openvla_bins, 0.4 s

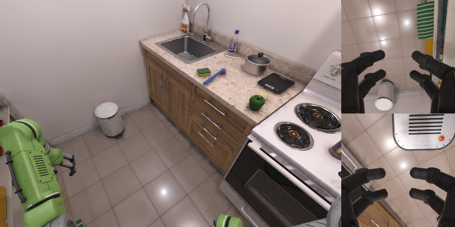R 175 522 654, 0 69 72, -99 8 -7, 34, tips 19 -25 130, 18 25 131, -18 25 131, -18 -25 130. L -430 236 641, 0 70 72, -90 31 -30, 42, tips 18 29 146, 18 -29 146, -18 -29 146, -18 29 146. Base. Head -6 46. Camera 1600, 0 -70 -72

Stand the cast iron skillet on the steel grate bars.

128 128 128 128 128 128 68 128 128 128 128 128 128 128 128 128 128 128 128 128 128 128 128 128 128 84 128 128 128 128 128 128 128 128 128 128 128 128 108 37 102 128 128
